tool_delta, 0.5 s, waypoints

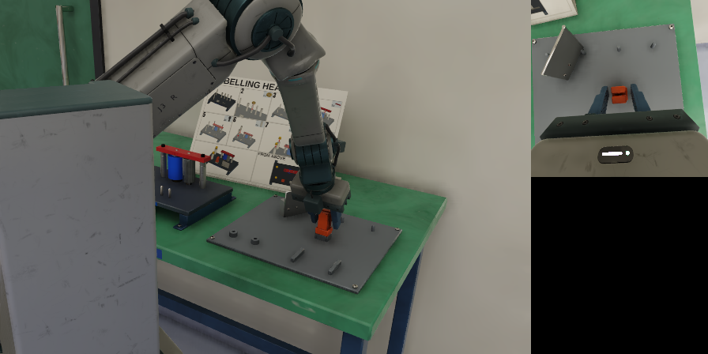R 154 453 941, 25 87 43, 87 0 -50, 40. Base. Camera 497, 2 36 93, 100 -5 0

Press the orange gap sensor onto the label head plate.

R504499496500500500460 B500500500
